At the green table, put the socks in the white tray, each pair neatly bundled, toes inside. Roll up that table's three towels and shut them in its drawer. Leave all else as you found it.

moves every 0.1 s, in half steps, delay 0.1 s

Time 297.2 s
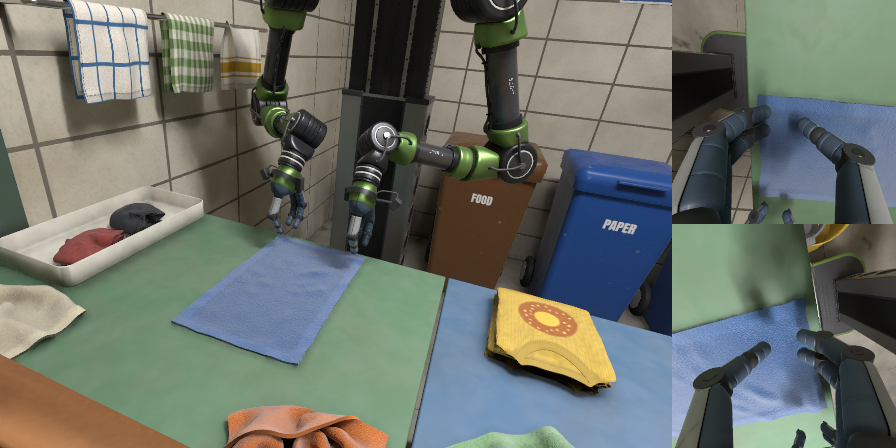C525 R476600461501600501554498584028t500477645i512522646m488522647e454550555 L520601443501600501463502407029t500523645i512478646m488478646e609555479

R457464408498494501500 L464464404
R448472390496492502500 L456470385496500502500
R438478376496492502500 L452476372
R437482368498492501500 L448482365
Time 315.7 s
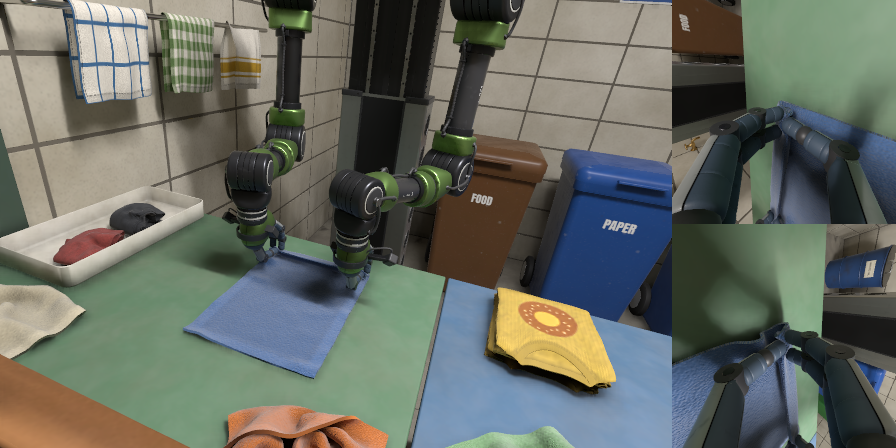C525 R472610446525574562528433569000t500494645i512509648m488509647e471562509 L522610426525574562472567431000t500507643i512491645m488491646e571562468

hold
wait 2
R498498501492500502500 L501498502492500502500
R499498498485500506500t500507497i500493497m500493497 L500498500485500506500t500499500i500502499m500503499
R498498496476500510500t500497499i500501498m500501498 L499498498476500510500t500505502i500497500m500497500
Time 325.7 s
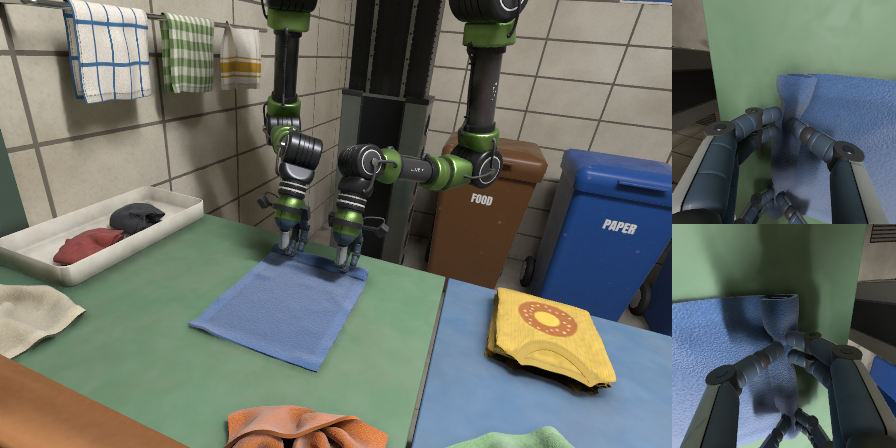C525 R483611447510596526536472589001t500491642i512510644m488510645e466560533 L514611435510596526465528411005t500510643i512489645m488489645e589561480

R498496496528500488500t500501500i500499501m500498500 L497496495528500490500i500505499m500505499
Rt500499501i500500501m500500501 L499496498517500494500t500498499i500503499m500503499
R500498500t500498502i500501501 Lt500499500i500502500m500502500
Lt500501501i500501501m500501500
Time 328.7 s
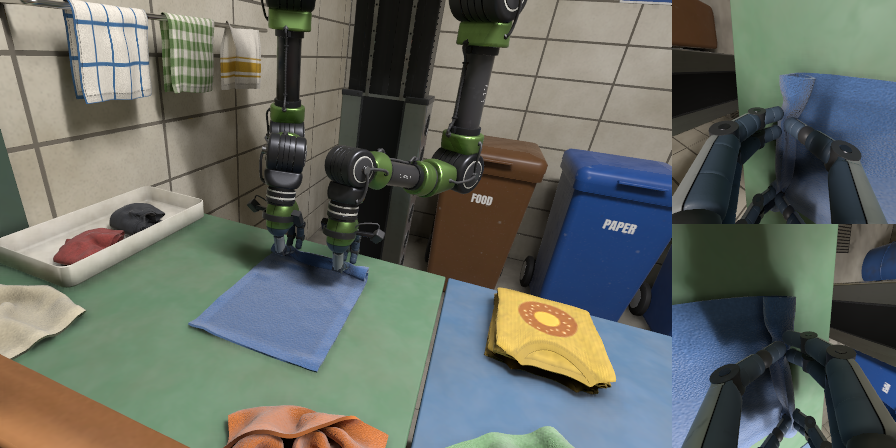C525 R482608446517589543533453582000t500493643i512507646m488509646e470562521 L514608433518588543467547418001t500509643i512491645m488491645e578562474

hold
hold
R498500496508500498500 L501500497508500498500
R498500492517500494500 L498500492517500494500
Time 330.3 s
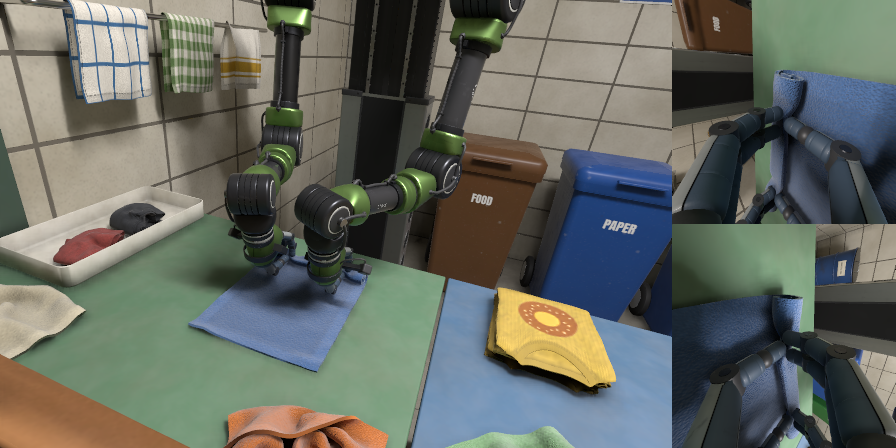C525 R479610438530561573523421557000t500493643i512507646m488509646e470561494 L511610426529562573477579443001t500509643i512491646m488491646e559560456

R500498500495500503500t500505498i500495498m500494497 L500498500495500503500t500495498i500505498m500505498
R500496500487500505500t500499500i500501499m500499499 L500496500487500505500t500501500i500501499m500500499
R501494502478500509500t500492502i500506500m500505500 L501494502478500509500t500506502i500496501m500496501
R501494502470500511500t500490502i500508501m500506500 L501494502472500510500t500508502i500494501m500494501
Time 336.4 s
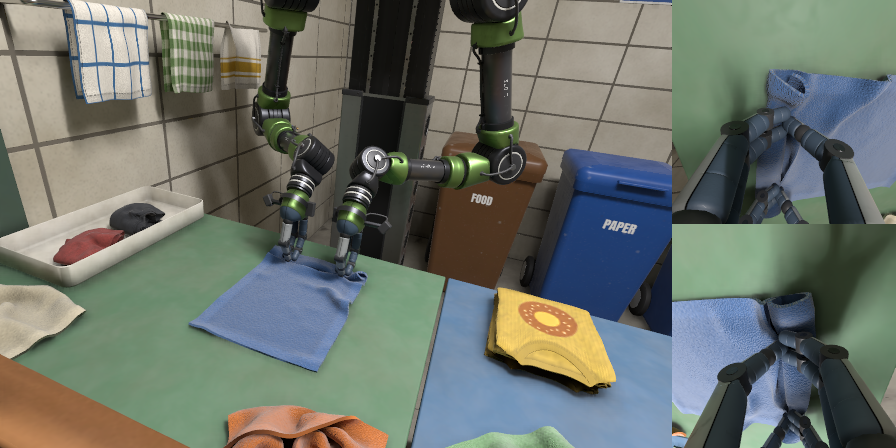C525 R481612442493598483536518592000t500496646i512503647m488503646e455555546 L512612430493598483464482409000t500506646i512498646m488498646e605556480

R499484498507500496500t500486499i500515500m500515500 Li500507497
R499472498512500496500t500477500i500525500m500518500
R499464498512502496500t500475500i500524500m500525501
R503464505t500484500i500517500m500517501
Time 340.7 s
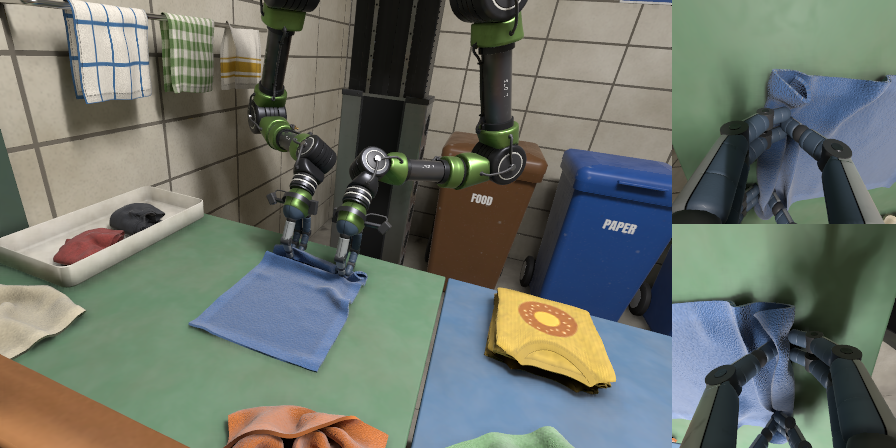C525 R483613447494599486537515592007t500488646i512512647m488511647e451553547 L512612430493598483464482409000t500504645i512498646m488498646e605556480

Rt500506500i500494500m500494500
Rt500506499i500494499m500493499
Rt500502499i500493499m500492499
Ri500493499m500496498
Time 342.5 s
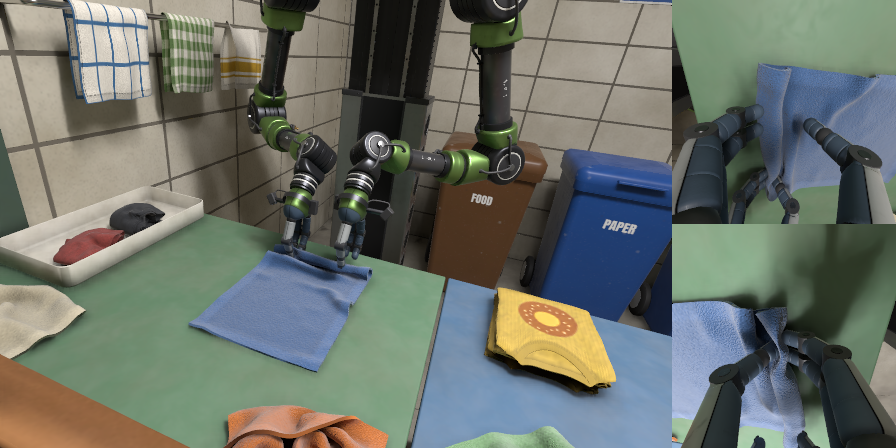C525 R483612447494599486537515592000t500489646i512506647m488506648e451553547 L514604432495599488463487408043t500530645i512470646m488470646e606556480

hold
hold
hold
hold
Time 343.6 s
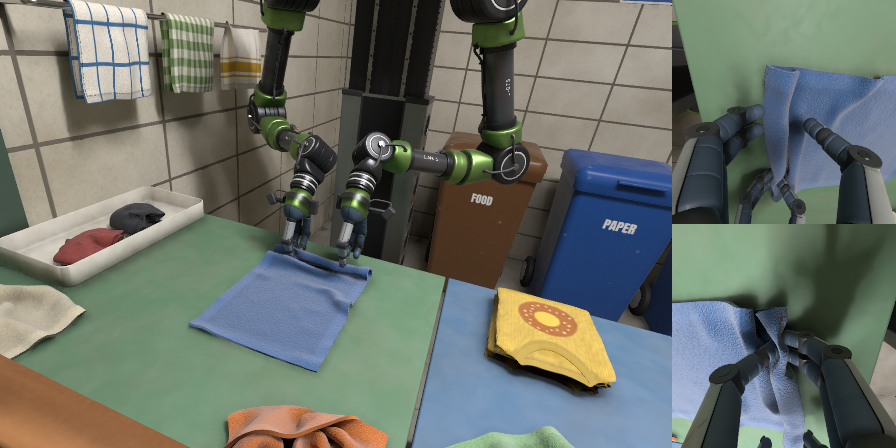C525 R483612447494599486537515592000t500489646i512506647m488506648e451553547 L514606434495599487463486408043t500530645i512471646m488471646e607556479

L504534507505500497500
L502530504
L501524502
L500514500502500499500
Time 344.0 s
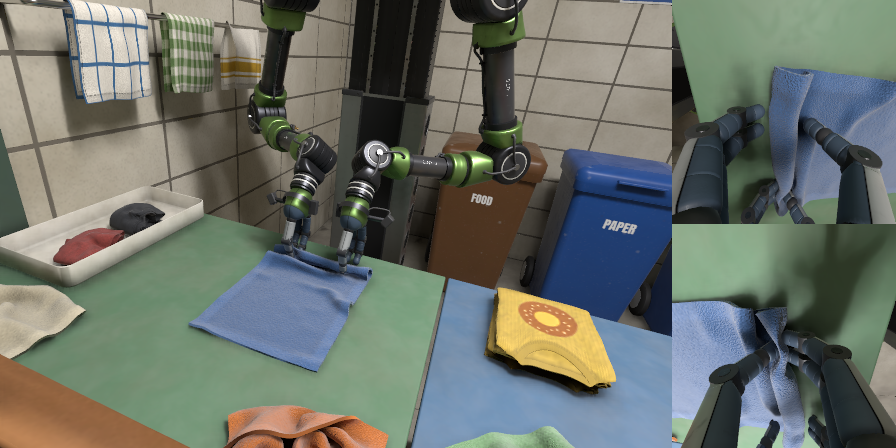C525 R483612447494599486537515592000t500489646i512506647m488506648e451553547 L515611436496599490463489408043t500530645i512471646m488471646e607556479

hold
hold
hold
hold
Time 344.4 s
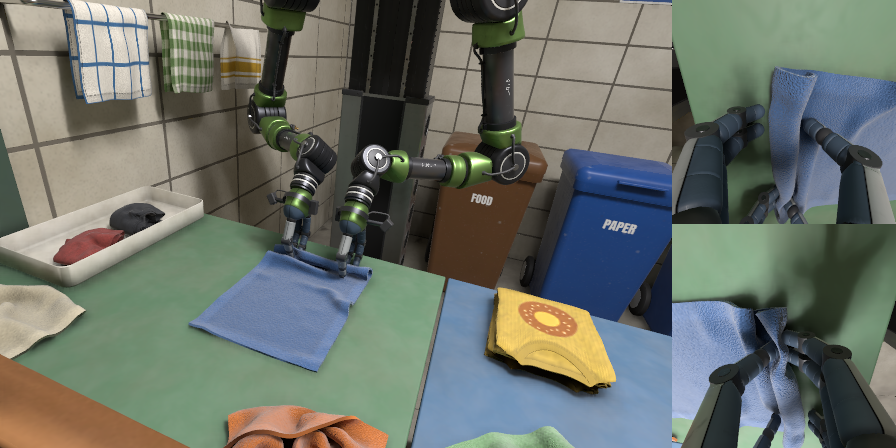C525 R483612447494599486537515592000t500489646i512506647m488506648e451553547 L515613435497599490463490408043t500531645i512471646m488471646e607556480

hold
hold
L500500500
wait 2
Lt500495500i500505500m500505500
hold
L499500498498500501500t500495500m500505500
L499500498496500502500t500495500i500505500m500505500
Lt500495500m500505500
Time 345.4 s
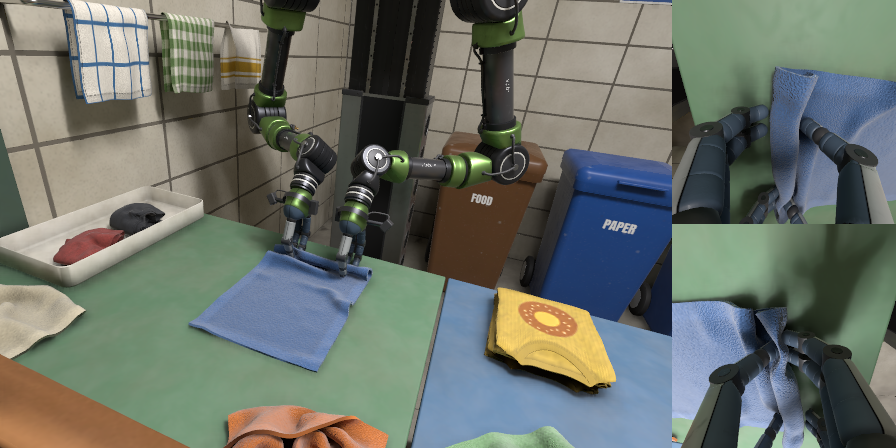C525 R483612447494599486537515592000t500489646i512506647m488506648e451553547 L515613435496599490463489408033t500526645i512475646m488476646e607556480

L500498500496500502500t500495500i500505500m500505500
L500498500496500502500t500495500i500505500m500505500
L500500500495500503500t500495500m500505500
Lt500495500i500505500m500505500
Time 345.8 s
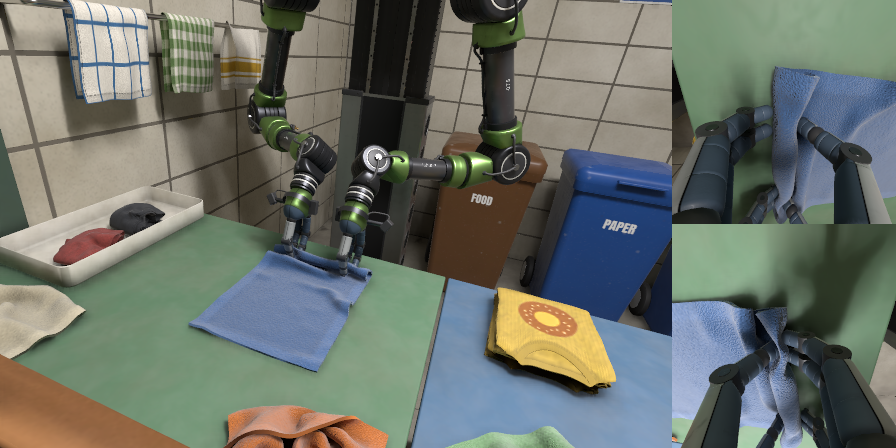C525 R483612447494599486537515592000t500489646i512506647m488506648e451553547 L515613435495599488463487408021t500520645i512481646m488481646e607556479

L500500500496500502500t500495500i500505500m500505500
L499500498496500502500t500495500m500505500
Lt500495500i500505500m500505500
Lt500495500i500505500m500505500
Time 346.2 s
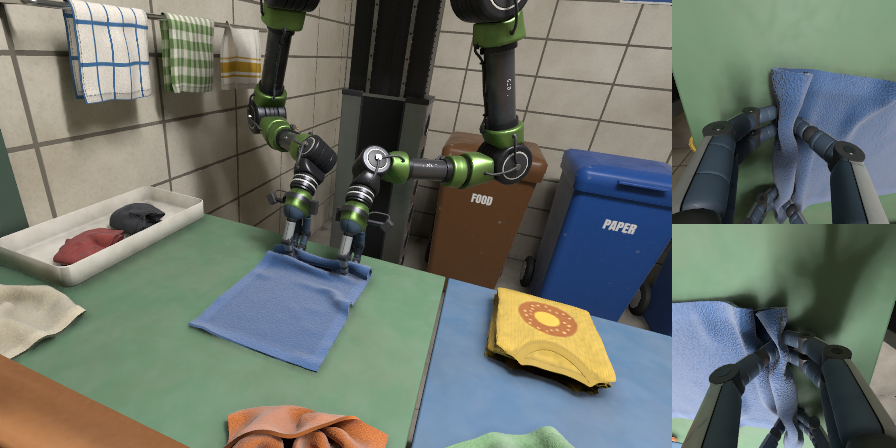C525 R483612447494599486537515592000t500489646i512506647m488506648e451553547 L515613435494599486463485408010t500514645i512486646m488487647e608555479

Lt500495500i500505500m500505500
Lt500495500i500505500m500505500
Lt500494500i500505500m500506500
Lt500493499i500506499m500507499
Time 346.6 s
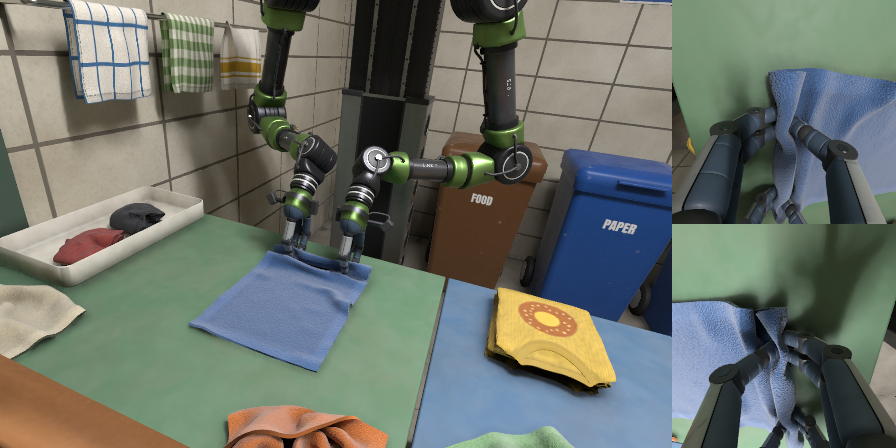C525 R483612447494599486537515592000t500489646i512506647m488506648e451553547 L514613435494599485463484408003t500510647i512490648m488490648e608555479

Lt500498499i500507499m500508499
Li500508499m500504498
Li500508499
Lt500495498i500506498m500505498
Lt500491497i500505497m500508498
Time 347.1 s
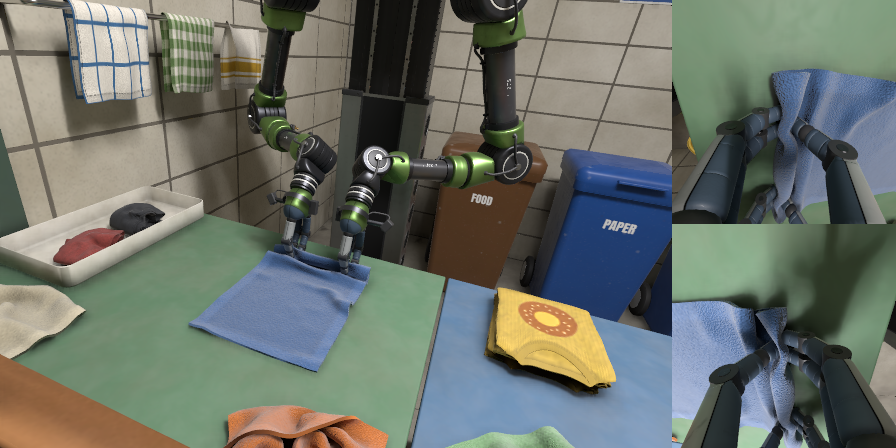C525 R483612447494599486537515592000t500489646i512506647m488506648e451553547 L514613435494599485463484408002t500512647i512493648m488492648e608555479

L501498502t500487494i500508495m500511496
R502498504502500499500 L502496504504500498500t500484493i500511495m500513495
R502496508507500496500 L505494509509500495500i500511495
R506492515516500492500 L507490514517500494500
R505488518526500489500 L509488518527500491500
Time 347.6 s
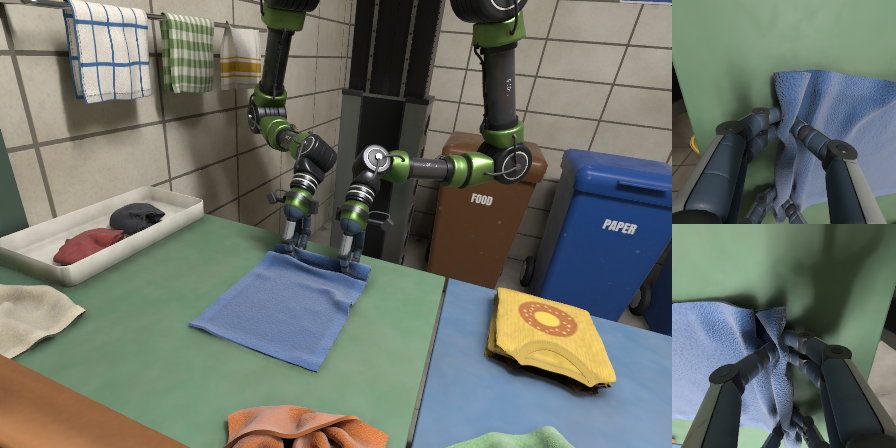C525 R483612448496599489537512592000t500489646i512506647m488506648e452554547 L515612436496599489463488408001t500510647i512493647m488492648e607556479

R504486516536500486500 L507488514536500486500
R503486510543500482500 L504488507543500482500
R501488502546498481500 L500488500546500481500
R500490496549498481500 L498488496549500481500
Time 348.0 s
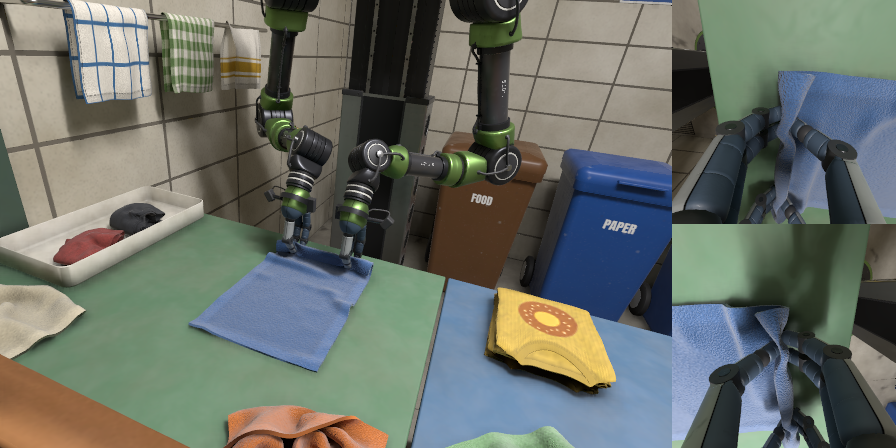C525 R484610451505599510537489592000t500490646i512506647m488506648e460556543 L516610438504599511464512408000t500510646i512493647m488492648e599558482

R498492492549498481500 L496490493549500481500
R497492490549500481500 L495494491549500481500m500513494
R494496489549500481500 L497496490548502480500
R494498489549500481500 L496498488548502480500
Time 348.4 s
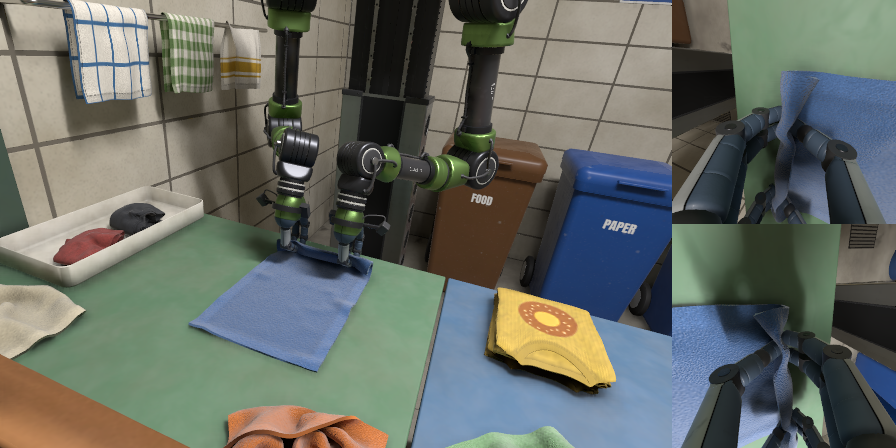C525 R484609450515592537534460585000t500490645i512506647m488506648e468561529 L516609437514592537466540415000t500510646i512493647m488492648e585561478

R494500488548500480500t500513495 L495500487546500481500
R494502485548500480500 L494504485547500482500
R493506481546500481500 L493506481547500482500
R492506480545500483500 L493508481544500482500
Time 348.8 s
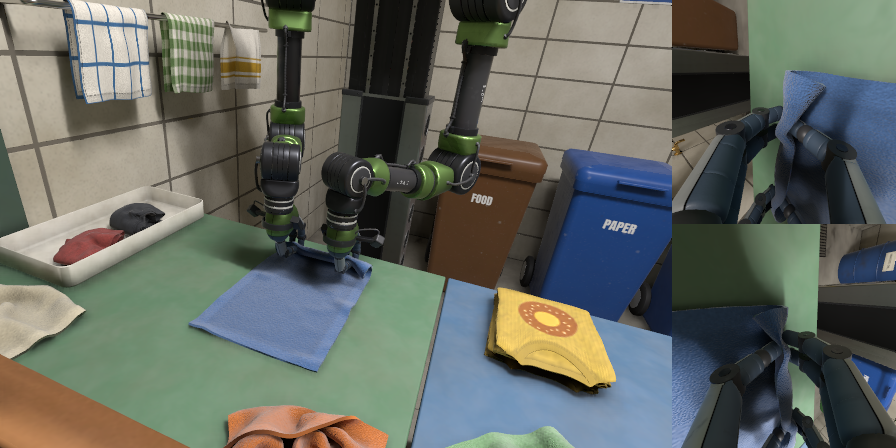C525 R483609448524576560528435571000t500491645i512506647m488507648e471562513 L515609435524577560472564429000t500509646i512493647m488492648e573562470

R493508481539500484500 L493508481541500483500
R494506485532500488500 L494506485532500488500
R495504491520500492500 L497504490522500491500
R498502496513500495500 L500502496
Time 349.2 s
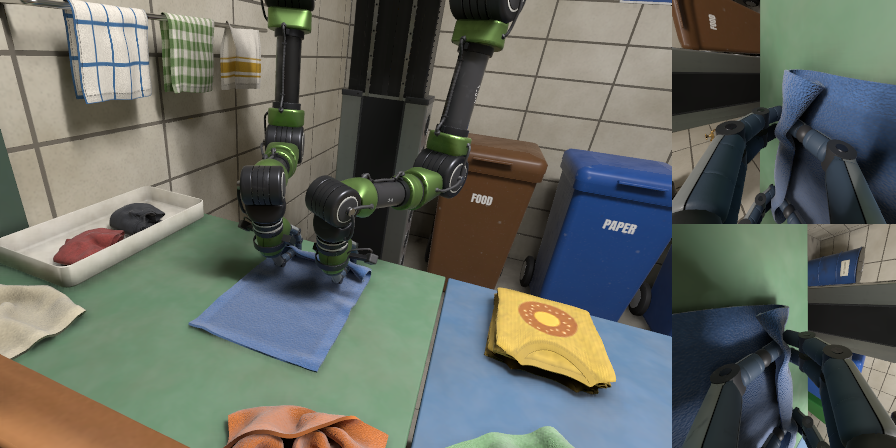C525 R482610445530561573523421557000t500491645i512507647m488507648e471562501 L514610433529561574477579443000t500509646i512493648m488492649e564562462

hold
R500500500
L500500500500500500500
hold
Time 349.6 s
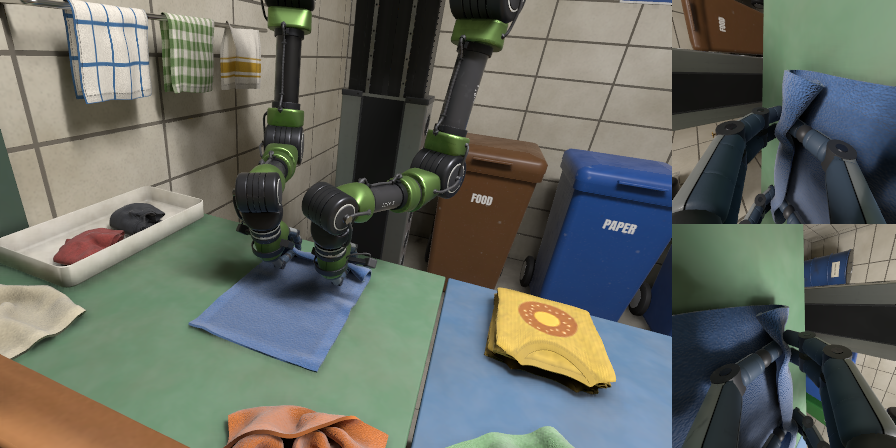C525 R482610445530558575522419554000t500491645i512507647m488507649e471562499 L514610433530559575478581445000t500509646i512493648m488491649e563561461

hold
R498498496495500503500
R496498488488500504500t500507496i500494496m500492495
R491496478476500510500t500499499i500503498m500501497
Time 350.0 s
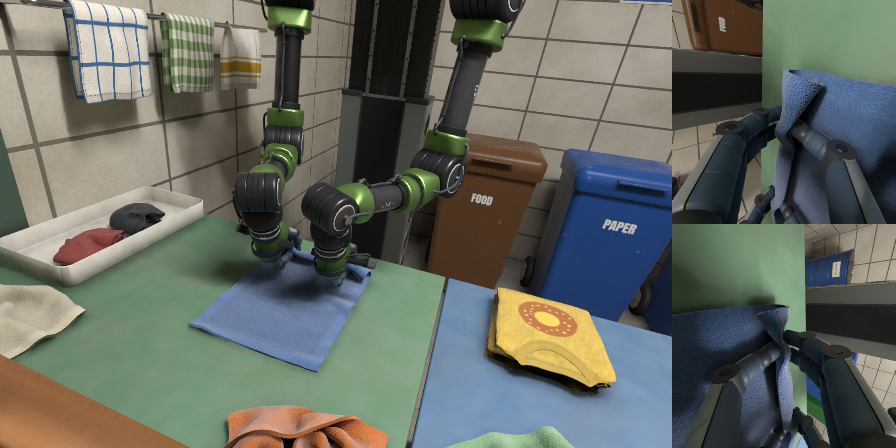C525 R482610445530560574522420556000t500491645i512507647m488507648e471562500 L514611432530559575478581445000t500509646i512493648m488491649e563561461

R489492470466500513500t500492500i500509499m500509498
R489488474459500517500t500490501i500510500m500510499
R494486485456500518500t500491501i500509500m500509499
R498484496454500519500t500496500i500504500m500504500
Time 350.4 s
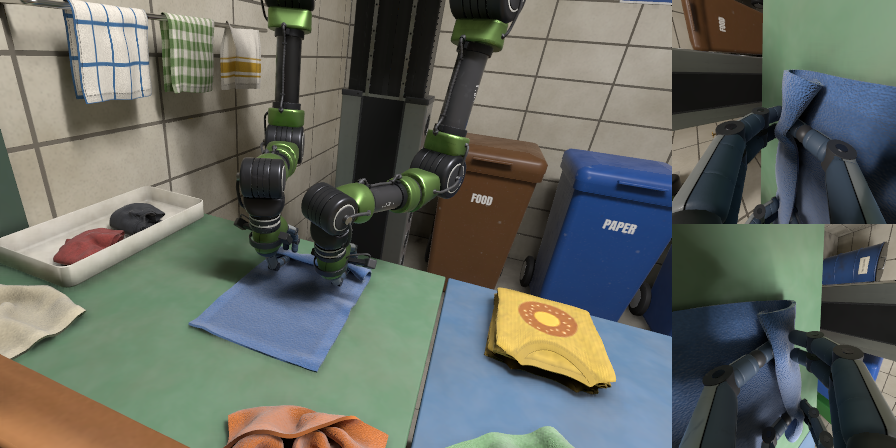C525 R480609440524576560528435571017t500482645i512516646m488516646e471562505 L514611432530559575478581445000t500509646i512493648m488491649e563561461

R501482502451500519500t500499500i500501500
R503480505451500519500t500501500
R504480507453500518500t500503499i500498500m500498500
R505482509453500518500t500507498i500495499m500495499
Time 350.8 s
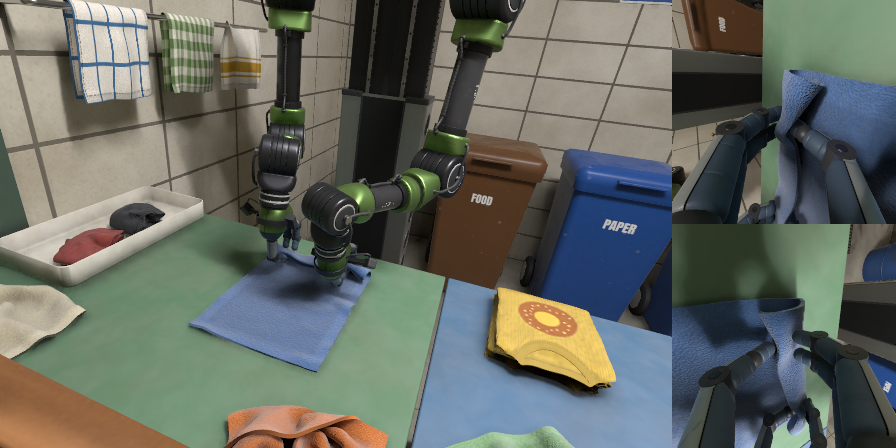C525 R480607440515592537534460585018t500482645i512517646m488517646e470562519 L514611433530559575478581445000t500509646i512493648m488491649e563561461

R504484512454500519500t500500501i500500501m500500501
R506488515454500519500t500498501i500501501m500501501
R508492520454500519500
R512494528453500518500i500501500m500501500
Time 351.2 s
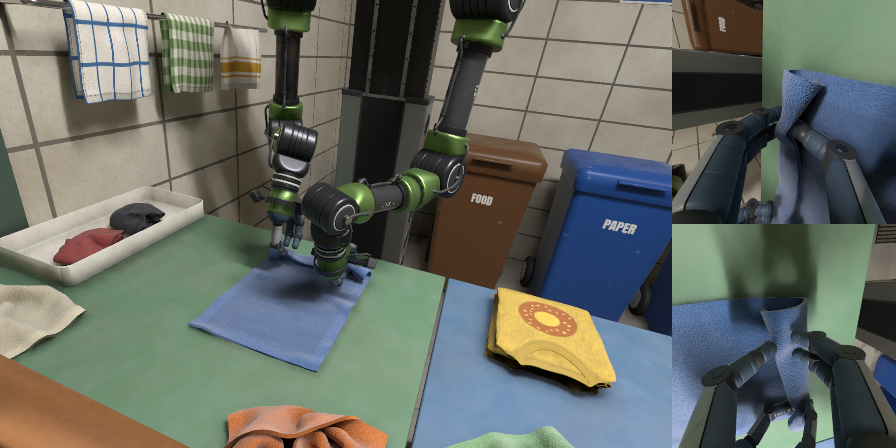C525 R480605441504599512537487592017t500483646i512516647m488516647e466560534 L514611433530559575478581445000t500509646i512493648m488491649e563561461

R513496534453500518500
R517498541453500518500
R518498543455498517500
R515498537463498515500
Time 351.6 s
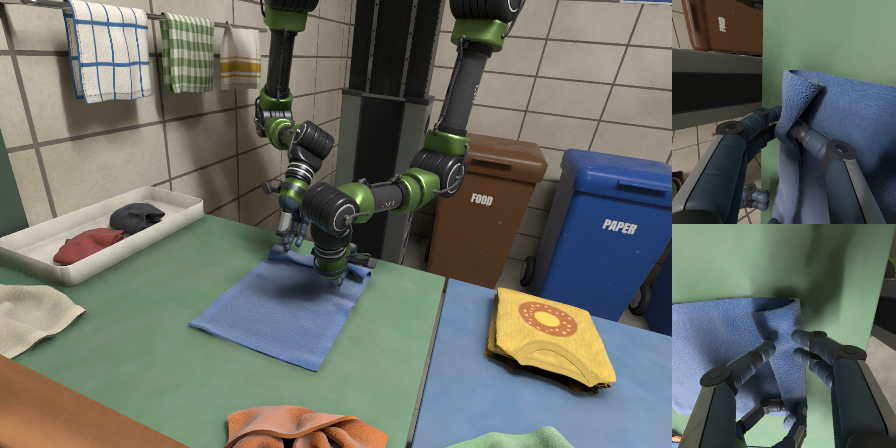C525 R482605446494599487537515592018t500482646i512517647m488517647e453554546 L514611433530559575478581445000t500509646i512493648m488491649e563561461

R511498526473498509500
R507498514485500506500
R505498506492500502500
hold
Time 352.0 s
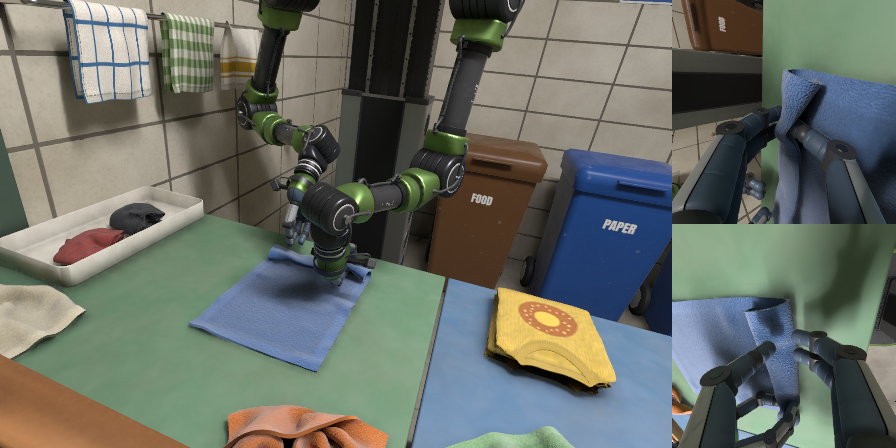C525 R483604449490596475536527589018t500482646i512517647m488517647e443551547 L514611433530559575478581445000t500509646i512493648m488491649e563561461

hold
R501500502
hold
R499502498504500500500t500492500i500508500m500508500
R497504490508500498500t500485500i500515500m500515500
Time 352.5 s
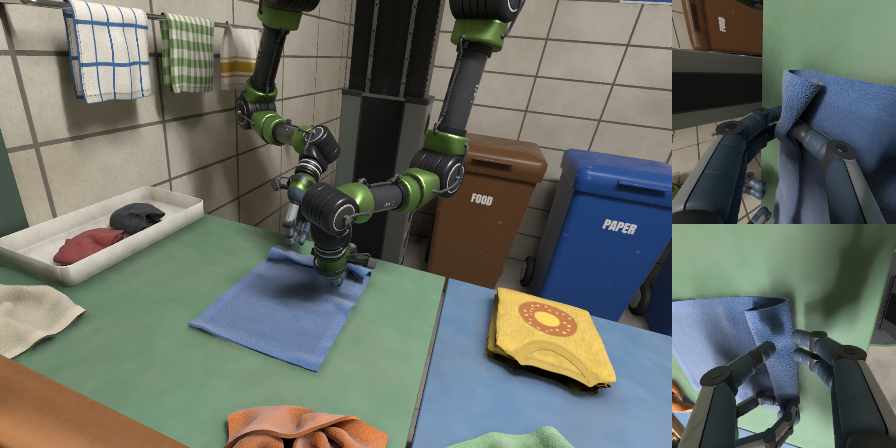C525 R483605449490596475536527589020t500481646i512518647m488518647e443551548 L514611433530559575478581445000t500509646i512493648m488491649e563561461

R494508485513500495500
R492514480519500493500
R493520481519500493500
R497526486516500492500
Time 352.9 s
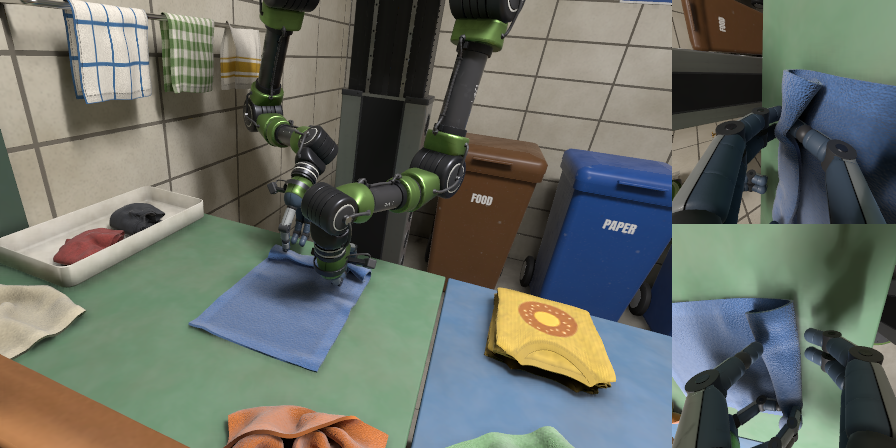C525 R482607446493598483536518591047t500467646i512531647m488531647e451553547 L514611433530559575478581445000t500509646i512493648m488491649e563561461

R498528492511500494500
R499528498
R500522500504500498500
R501512502
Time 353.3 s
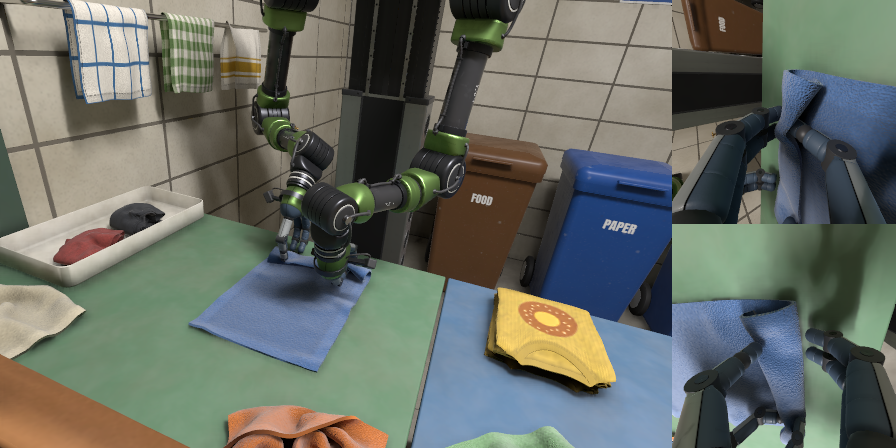C525 R482611445496599488537513592047t500467646i512532647m488532647e454554546 L514611433530559575478581445000t500509646i512493648m488491649e563561461

hold
hold
hold
hold
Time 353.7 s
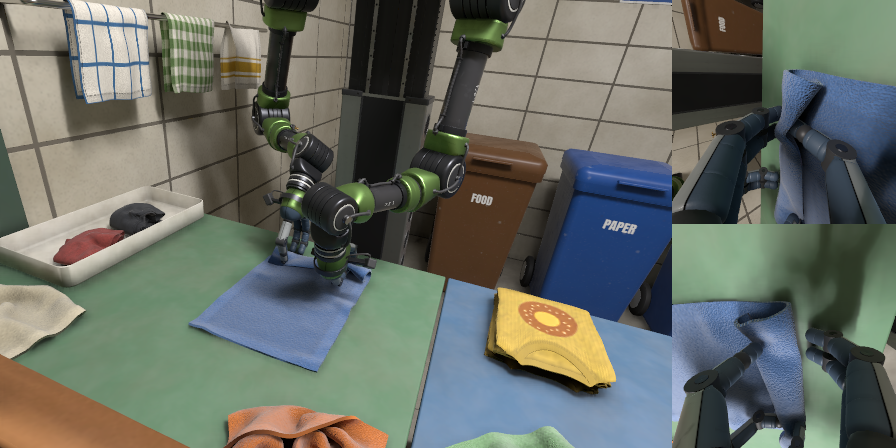C525 R482612445496599489537512592047t500467646i512532647m488532647e455554546 L514611433530559575478581445000t500509646i512493648m488491649e563561461

L501498502
hold
Rt500502500i500498500m500498500
R504500503t500505500i500494500m500494500
R503500505498500501500t500505500
R504500507t500505500i500494500m500494500
R505498509496500502500t500505500i500494500m500494500
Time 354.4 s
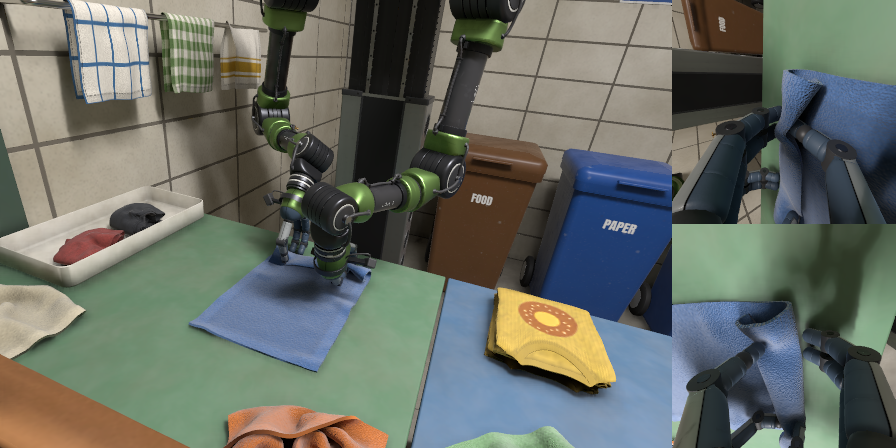C525 R482612446496599488537512592038t500471646i512527647m488527647e454554546 L514610433530559575478581445000t500509646i512493648m488491649e563561461

R505498509t500505500i500494500m500494500
Rt500505500i500494500m500494500
R504500507498500501500t500505500i500494500m500494500
R504500507496500502500t500505500i500494500m500494500
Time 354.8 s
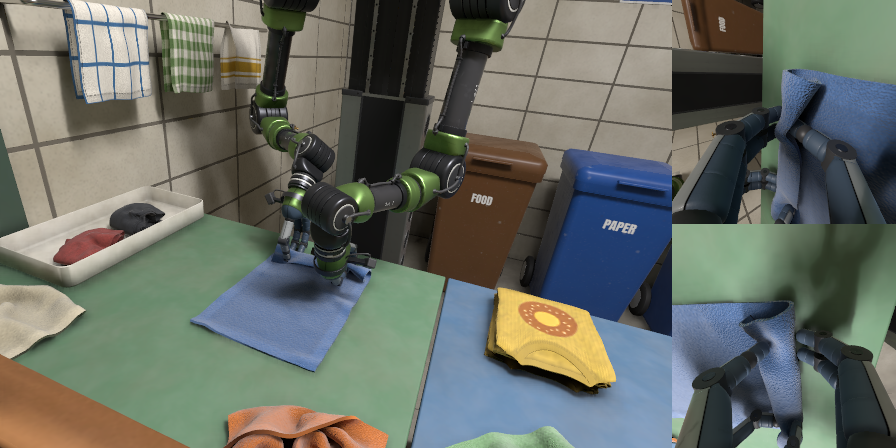C525 R482612447495599487537514592027t500476646i512520647m488520647e453554547 L514610433530559575478581445000t500509646i512493648m488491649e563561461

R505500509t500506500i500494500m500494500
R505500509495500503500t500506500i500494500m500494500
R504498507495500503500t500506500i500494500m500494500
R504498507493500504500t500506500i500494500m500494500
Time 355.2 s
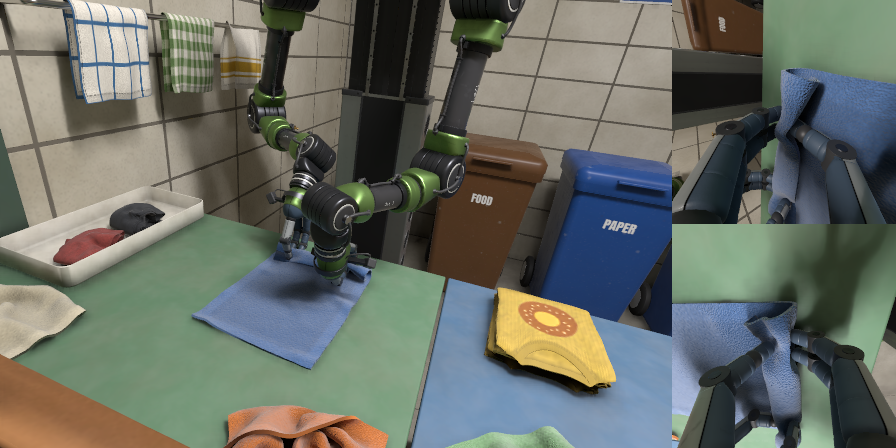C525 R483612448494599485536516592014t500482646i512514647m488514647e450553547 L514610433530559575478581445000t500509646i512493648m488491649e563561461

R502498508493500504500t500506499i500494499m500494499
R505500509490500503500t500507499i500494499m500493499
R504500507490500503500t500507499i500494499m500493499
R504500507492500502500t500502499
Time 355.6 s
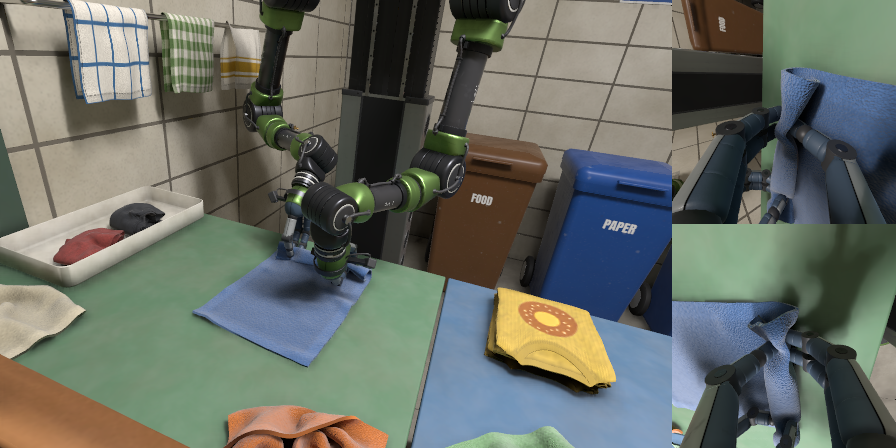C525 R483612449492598480536521591006t500486646i512509647m488509647e447552547 L514610433530559575478581445000t500509646i512493648m488491649e563561461

R503500505495500503500i500494499m500493499
Ri500493499m500492499
hold
Rt500506498i500497499m500496498
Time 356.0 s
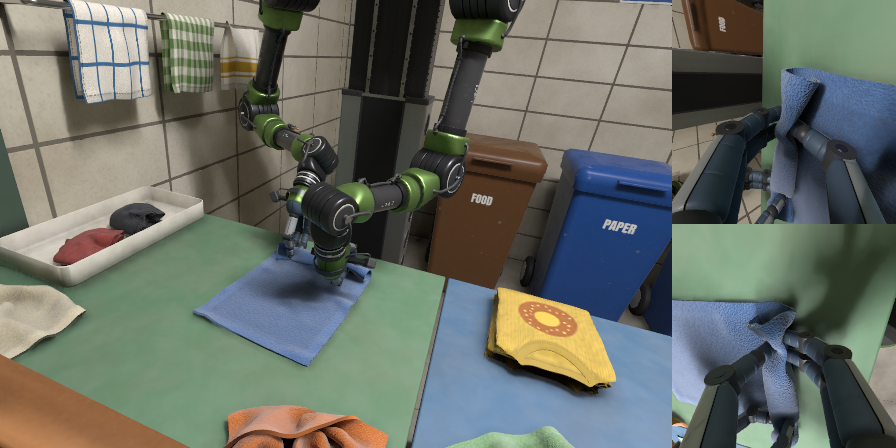C525 R483612449491597477536524590005t500483647i512506648m488505648e445551547 L514610433530559575478581445000t500509646i512493648m488491649e563561461

Rt500511496i500494497m500493496
Rt500516494i500491495m500490495
Rm500489495
hold
Rm500490495
Rt500510496i500497498m500496497
Rt500500498i500508499m500508499
Rt500492499i500516499m500516499
